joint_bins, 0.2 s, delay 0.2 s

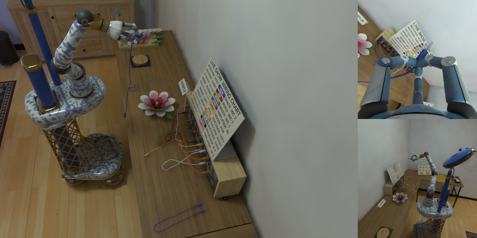R joints -62 -52 -42 62 -58 81 58, 325 -406 718, 84 -30 -45, -9 -90 44, 0, tips 0 -9 133, 7 2 130, -6 6 134. Torso joints 590. Base. Camera -141 -1496 1430, 38 56 -74, 86 -52 5

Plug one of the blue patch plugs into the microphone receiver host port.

127 131 112 127 130 144 129 0 128 128 128 127 128 127 130 128 127 128 128 128 128
